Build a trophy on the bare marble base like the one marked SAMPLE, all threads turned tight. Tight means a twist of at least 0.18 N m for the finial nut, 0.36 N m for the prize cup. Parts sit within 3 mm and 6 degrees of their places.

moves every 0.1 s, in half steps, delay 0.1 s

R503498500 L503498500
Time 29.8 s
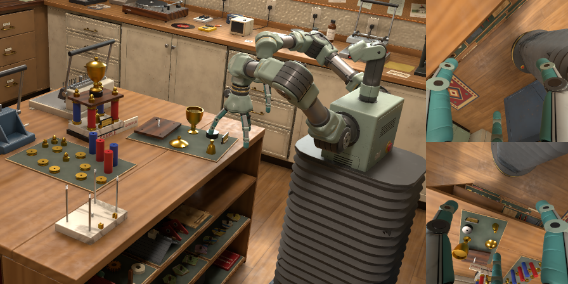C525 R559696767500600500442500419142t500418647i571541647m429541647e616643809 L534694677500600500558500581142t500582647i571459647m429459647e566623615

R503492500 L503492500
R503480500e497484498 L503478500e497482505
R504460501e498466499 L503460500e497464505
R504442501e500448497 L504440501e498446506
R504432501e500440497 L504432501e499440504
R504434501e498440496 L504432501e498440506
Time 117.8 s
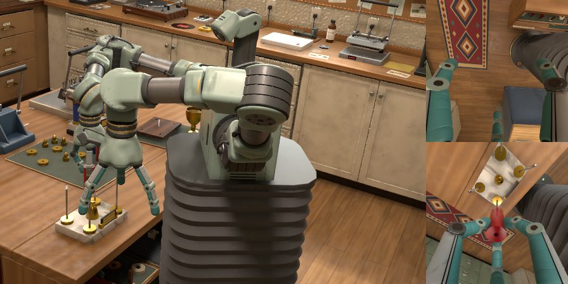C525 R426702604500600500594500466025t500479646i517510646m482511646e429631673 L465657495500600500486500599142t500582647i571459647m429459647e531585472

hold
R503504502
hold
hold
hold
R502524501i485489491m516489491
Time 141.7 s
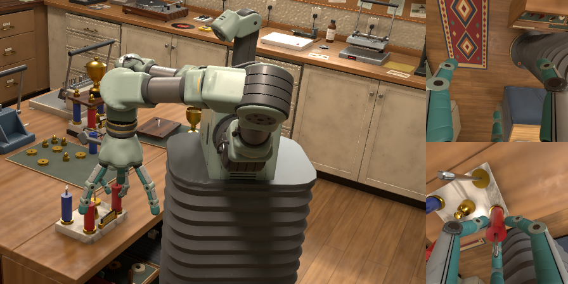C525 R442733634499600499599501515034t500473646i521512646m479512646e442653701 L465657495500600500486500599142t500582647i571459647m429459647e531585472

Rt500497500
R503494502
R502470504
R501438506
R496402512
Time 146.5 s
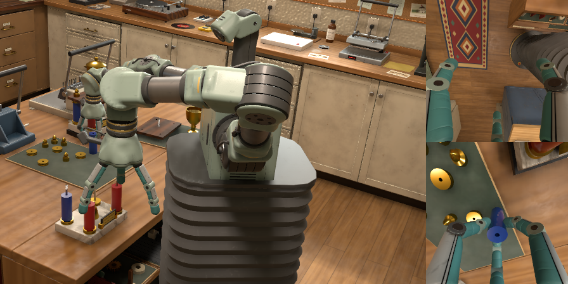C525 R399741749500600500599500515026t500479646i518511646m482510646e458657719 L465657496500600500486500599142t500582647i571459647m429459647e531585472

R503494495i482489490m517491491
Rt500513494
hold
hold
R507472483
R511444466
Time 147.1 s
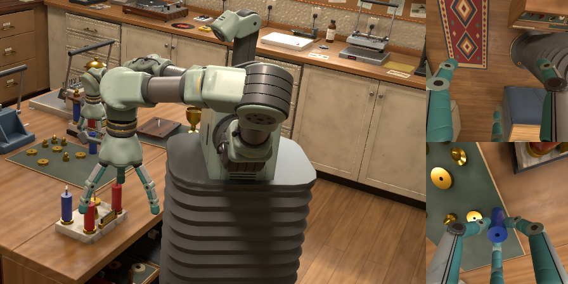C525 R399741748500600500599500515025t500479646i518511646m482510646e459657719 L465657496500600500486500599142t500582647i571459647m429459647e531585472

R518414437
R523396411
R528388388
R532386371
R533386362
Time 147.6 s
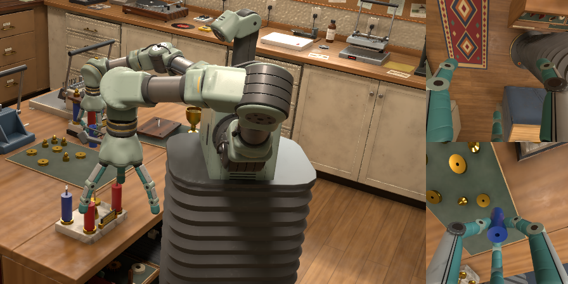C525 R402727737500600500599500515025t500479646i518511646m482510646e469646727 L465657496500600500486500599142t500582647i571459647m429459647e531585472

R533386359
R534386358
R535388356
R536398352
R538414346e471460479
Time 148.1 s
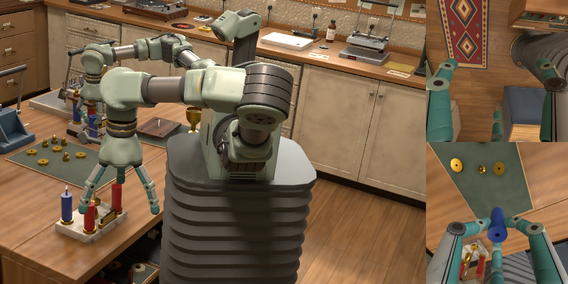C525 R407706710499600500599501515025t500479646i518511646m482510646e475638730 L465657496500600500486500599142t500582647i571459647m429459647e531585472

R539440337
R542462329
R543482325
R543492325
R542500326
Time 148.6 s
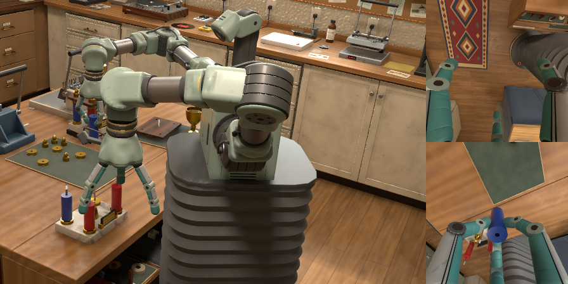C525 R414694679499600501599501515025t500479646i518511646m482510646e467632725 L465657496500600500486500599142t500582647i571459647m429459647e530585472

R541506333
R536512354e418492422
R531516383
R521514425m518492491
R513508460
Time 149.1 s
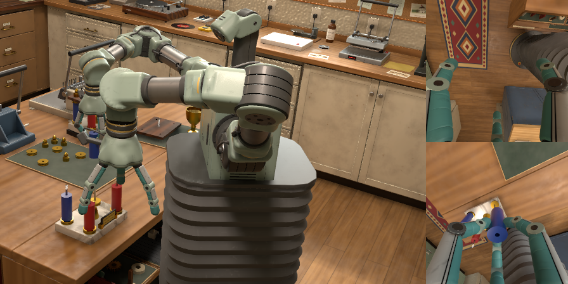C525 R421696649500600501599500515025t500479646i518511646m482510646e451630712 L465657495500600500487500599142t500582647i571459647m429459647e531585472

hold
hold
hold
hold
hold
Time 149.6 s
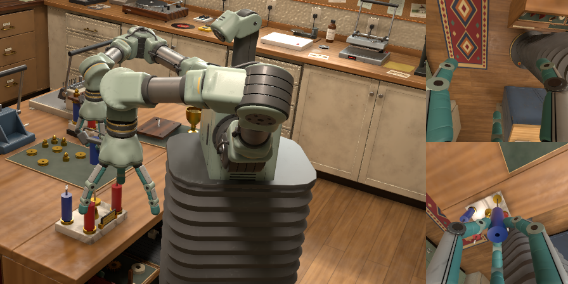C525 R422697643500600500599500515025t500479646i518511646m482511646e448630708 L465657496500600500486500599142t500582647i571459647m429459647e531585472

hold
R502498501
R500498503
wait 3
R503514502
R504530505
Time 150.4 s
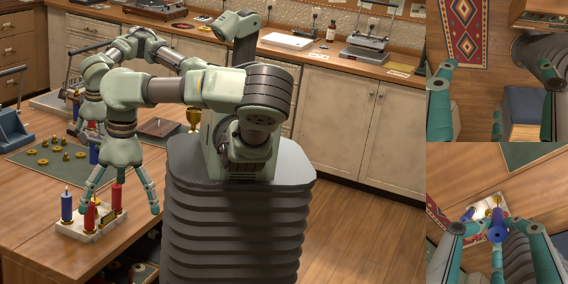C525 R422697644500600500599500515025t500479646i518511646m482511646e448630708 L465657496500600500486500599142t500582647i571459647m429459647e531585472

R504540505
R504538505
R503526502
hold
hold
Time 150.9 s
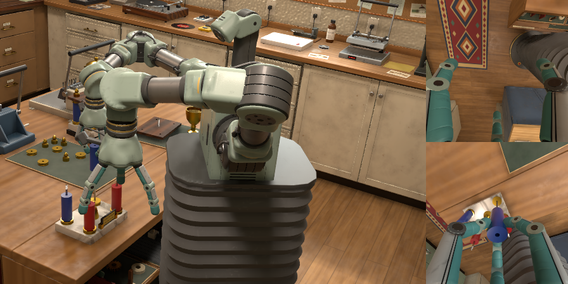C525 R422704644500600500599500515025t500479646i518511646m482511646e448634709 L465657496500600500486500599142t500582647i571459647m429459647e531585472

hold
hold
R502524501
R502554501
R502588501
R502606501
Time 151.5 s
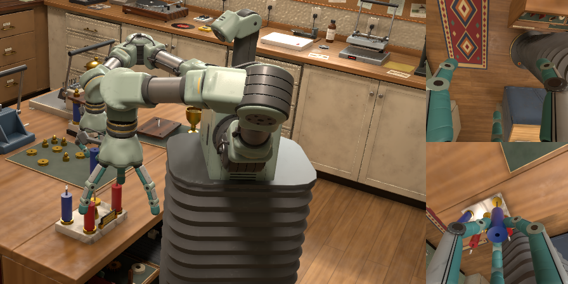C525 R422709644500600500599500515025t500479646i518511646m482511646e448636709 L465657495500600500486500599142t500582647i571459647m429459647e531585472

R503612502
R503606502t500510496i485492493m513493494
R502588501t500503499i495497498m505498498
R502568501t500499500i501500500m499500500
R502540501t500498500i502501500m499501500
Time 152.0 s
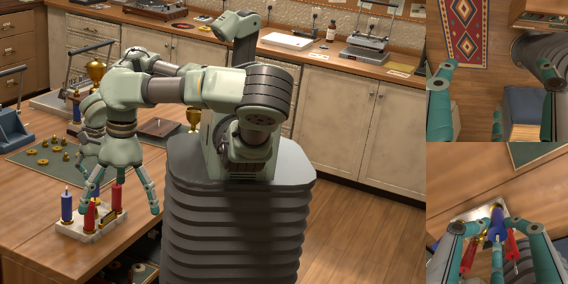C525 R422729644500600500599500515027t500479646i519511646m481511646e446648707 L465657495500600500486500599142t500582647i571459647m429459647e531585472

R502520501t500497500i503501500m498502500
Rt500496500i503502500m497502500
Rt500493500i506503500m493504500
Rt500494500m494503500
Rt500496500i504502500
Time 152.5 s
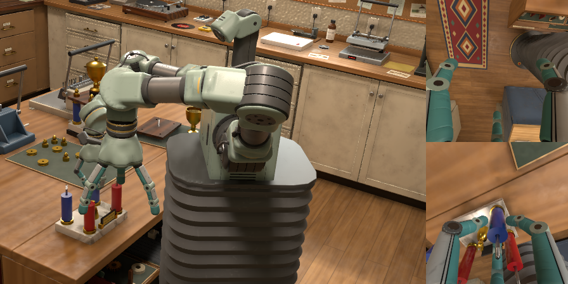C525 R422733644500600500599500515040t500472646i524514646m476515646e445651707 L465657496500600500486500599142t500582647i571459647m429459647e531585472

R504494501t500498500
R503474502
R502446501
R500412503e503446507 Le494498501
R502390501
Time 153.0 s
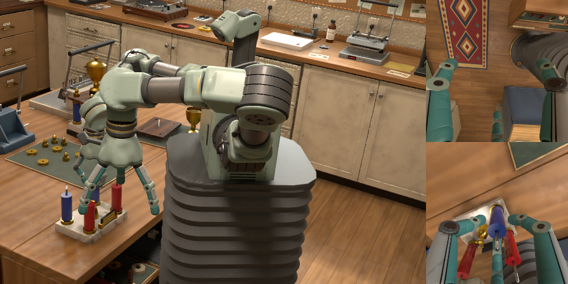C525 R422729644500600500599500515046t500469646i527515646m473516646e446650707 L465657496500600500486500599142t500582647i571459647m429459647e531585472

R503390502
R503404502
R503436502
R502464501
hold
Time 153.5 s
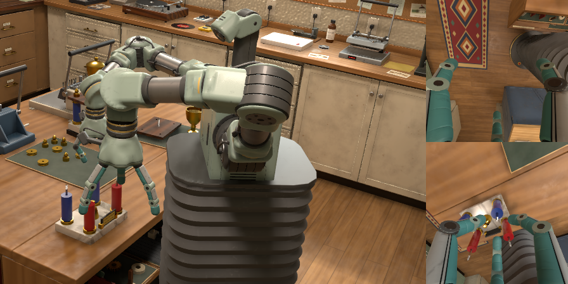C525 R422711645500600500599500515046t500469646i527515646m473516646e447639709 L465657495500600500486500599142t500582647i571459647m429459647e531585472

hold
hold
hold
B499499503
B495496512
B488491525
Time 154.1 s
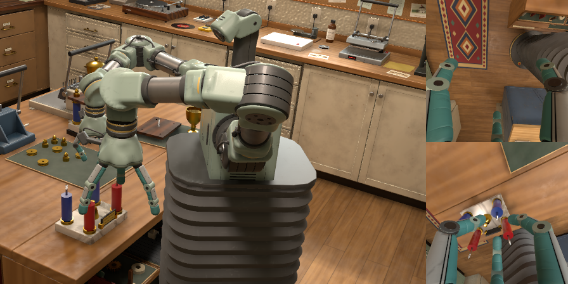C525 R422711644500600500599500515046t500469646i527515646m473516646e447638709 L465657495500600500486500599142t500582647i571459647m429459647e531585472

B482485539
B476480551
B472476562
B468473569
B467471575
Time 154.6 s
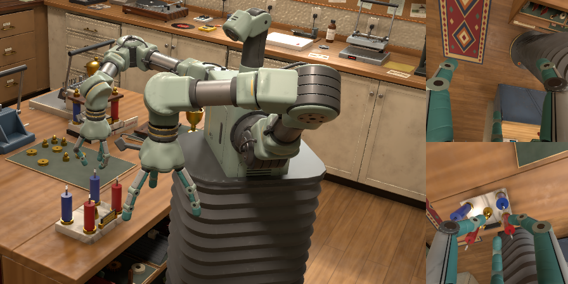C525 R424710637500600500595500530046t500469646i527515646m473516646e440638705 L490657496500600500472500596142t500582647i571459647m429459647e558585483

B465470578
B465469579
B466470577
B468471573
B470474566
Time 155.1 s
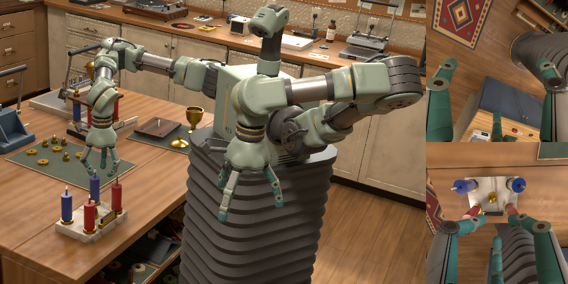C525 R432710624500600500584500555046t500469646i527515646m473516646e428638693 L533657506500600500447500585142t500582647i571459647m429459647e602585513

B474478557
B480483545
B485488533
B491493519
hold
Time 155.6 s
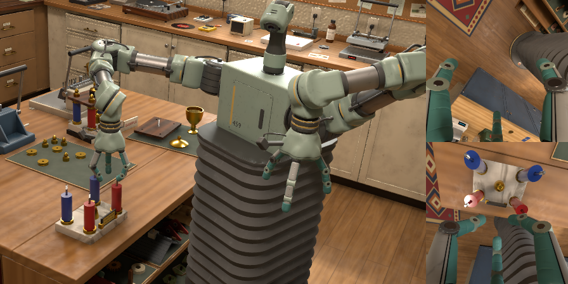C525 R438710618500600500572500570046t500469646i527515646m473516646e422638684 L560657521500600500432500573142t500582647i571459647m429459647e627585539

hold
hold
hold
hold
hold
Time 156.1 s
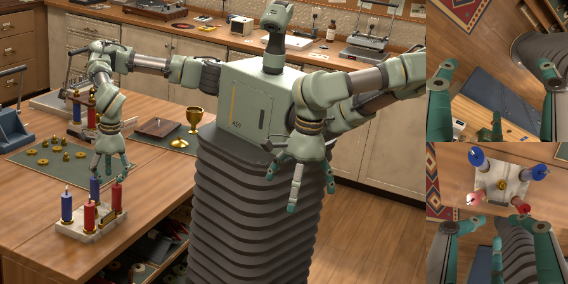C525 R439711616500600500571500570046t500469646i527515646m473516646e422638683 L561657521500600500431500572142t500582647i571459647m429459647e628585541

hold
hold
hold
hold
hold
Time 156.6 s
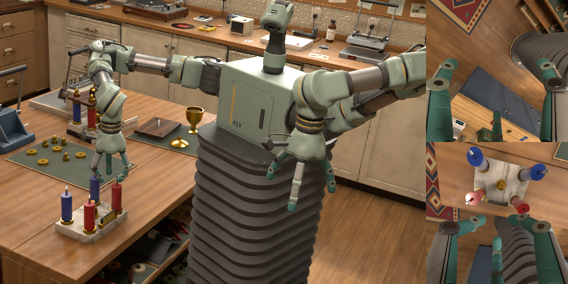C525 R439711617500600500571500570046t500469646i527515646m473516646e422638684 L562657522500600500431500572142t500582647i571459647m429459647e628585542

hold
hold
L500500503
Re500504497 L502506501e495508497
R502496501e501508498 L502514501e495516497
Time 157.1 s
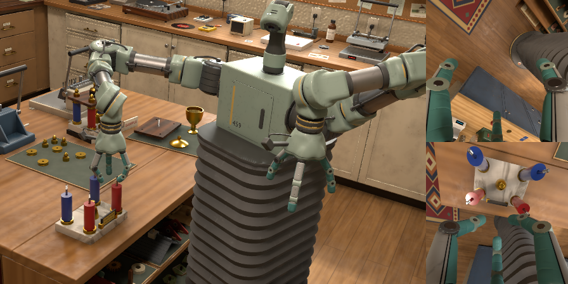C525 R439711617500600500571500570046t500469646i527515646m473516646e422638684 L562657522500600500431500572142t500582647i571459647m429459647e628585542

Re500512500 L502524501e495526497
Re502516501 L500530503e494534498
Re502518501 L500538503e494540498
Re503522502 L502544504e494546498
Re503524502 L503548502e496550499
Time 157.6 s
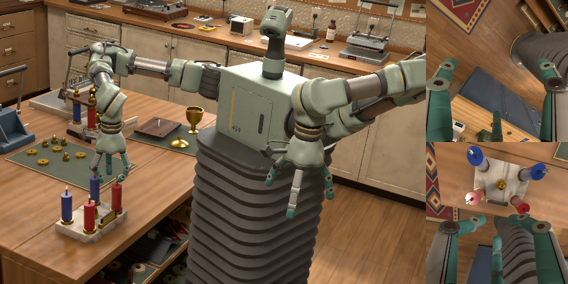C525 R439711617500600500571500570046t500469646i527515646m473516646e422640684 L562662522500600500431500572142t500582647i571459647m429459647e628590541

Re504526501 L503552502e496554499
Re504526501 L502554501e494558498
Re506526502 L500554503e494558498
Re506526499 L500554503e494558498
Re506526499 L500552503e495556497
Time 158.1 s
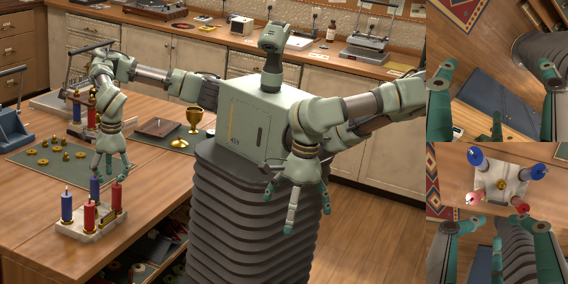C525 R439710616500600500571500570046t500469646i527515646m473516646e423645685 L562673522500600500431500572142t500582647i571459647m429459647e628600541

Re506526499 L502548501e495552497
R500498503e506522499 L502542501e495546497
Re504520498 L502536501e495538497
Re504516498 L502530501e495532497
L500522503e495524497
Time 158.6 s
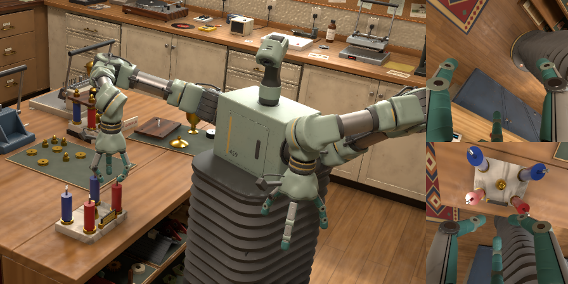C525 R439710617500600500571500570046t500469646i527515646m473516646e424649685 L562682522500600500431500572142t500582647i571459647m429459647e628610541

R502500501 L500514503e495514497
hold
hold
hold
R490480515t500497500i503502500m497501500
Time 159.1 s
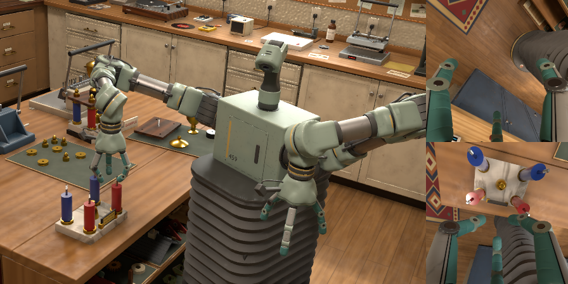C525 R439710616500600500571500570046t500469646i527515646m473516646e424651685 L562685522500600500431500572142t500582647i571459647m429459647e628613541

R477462533
R452452561i502501500
R433458588
R414470608
R404484623
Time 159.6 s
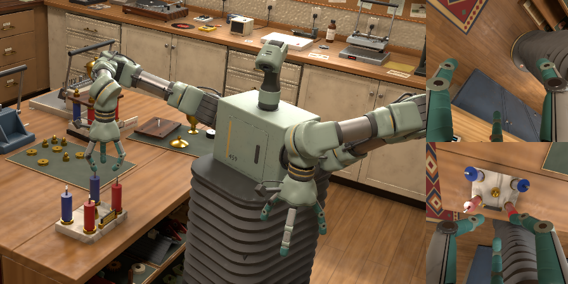C525 R432704625500600500571500570052t500466646i529517647m470517646e426649694 L562685522500600500431500572142t500582647i571459647m429459647e628613541

R396492630502500501500
R395498632 L502498501
R395500632500500503500
R397504633
R398516631500500503500
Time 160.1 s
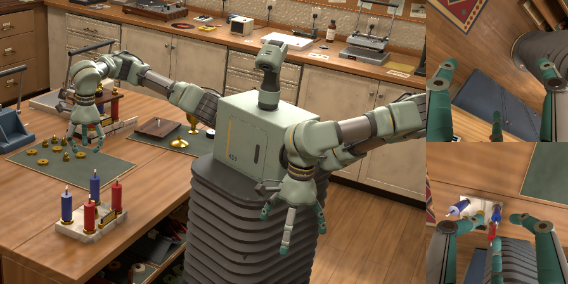C525 R412703650500600499571501570052t500466646i529517647m470517646e432654715 L562685522500600500431500572142t500582647i571459647m429459647e628613541

R399532630
R403552625
R405566621
R407576618503500502500
R410582618
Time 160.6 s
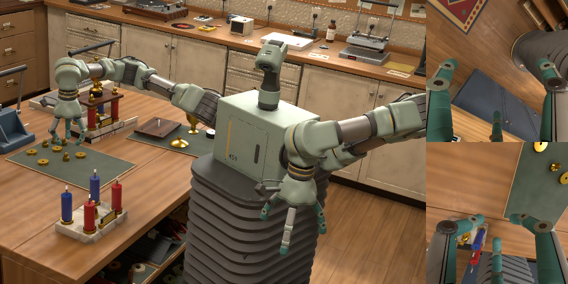C525 R392711674499600499571501570052t500466646i529517647m470517646e437663727 L562685522500600500431500572142t500582647i571459647m429459647e628613541

R411584616502500504500
R412584614
R411582613
R411582613
R413582610
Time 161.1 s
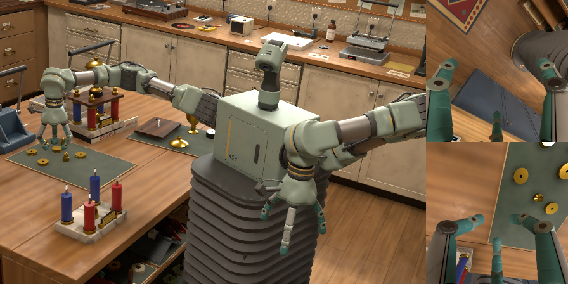C525 R374728696499600500571501570052t500466646i529517647m470517646e438668729 L561685522500600500431500572142t500582647i571459647m429459647e628613541

R418580606
R429570590
R445556571501500506500
R465534543
hold
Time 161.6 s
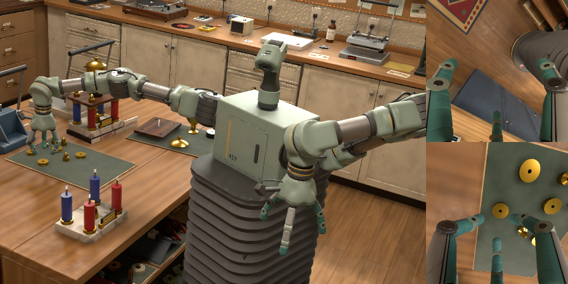C525 R360743714498600500571501570052t500466646i529517647m470517646e431671718 L561685522500600500431500572142t500582647i571459647m429459647e628613541

hold
hold
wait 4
R504496501
R506494499
hold
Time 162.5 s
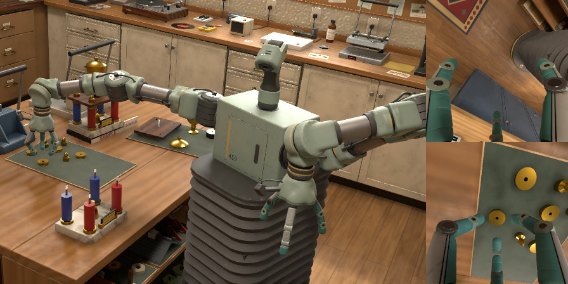C525 R358744716497600501571502570052t500466646i529517647m470517646e430673715 L561685522500600500431500572142t500582647i571459647m429459647e628613541

hold
R504496501
hold
hold
R506522499
R506546499501500498500
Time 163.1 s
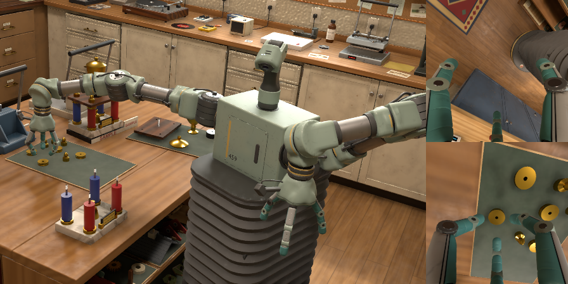C525 R359744716497600501571502570052t500466646i529517647m470517646e430673716 L561685522500600500431500572142t500582647i571459647m429459647e628613541

R506564499
R504564498
R503546500
hold
hold
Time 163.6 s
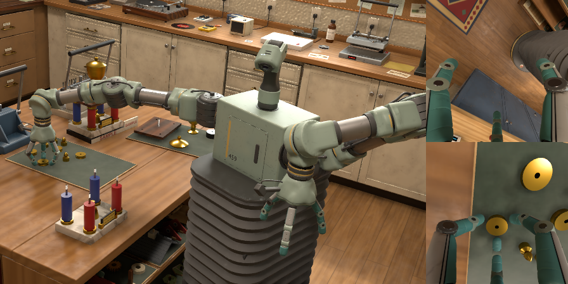C525 R359755716498600501571501570052t500466646i529517647m470517646e429678712 L561685522500600500431500572142t500582647i571459647m429459647e628613541

Rt500503500i496498500m502499501
Rt500511500i490494500m509495501
Ri491495500
Rt500504500i495497500m509495501
Ri499500500m501500500
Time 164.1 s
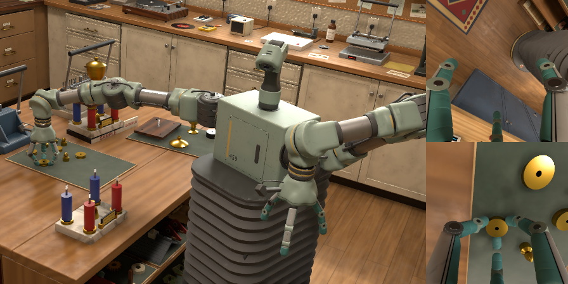C525 R359755716498600501571501570036t500475647i522513647m476514646e429679711 L562685522500600500431500572142t500582647i571459647m429459647e628613541

Rt500505498i492496497m506496498
Rt500512495i485492493m513492494
Rt500516494i481489490m519489491
hold
Ri484488491
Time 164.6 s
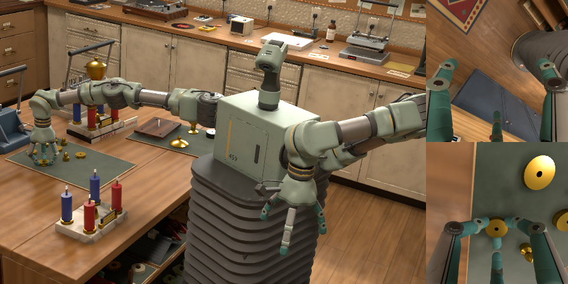C525 R359755716498600501571501570032t500476646i519512646m477513645e429679711 L562685522500600500431500572142t500582647i571459647m429459647e628613541

hold
hold
R510476490
R518452474
R535422447
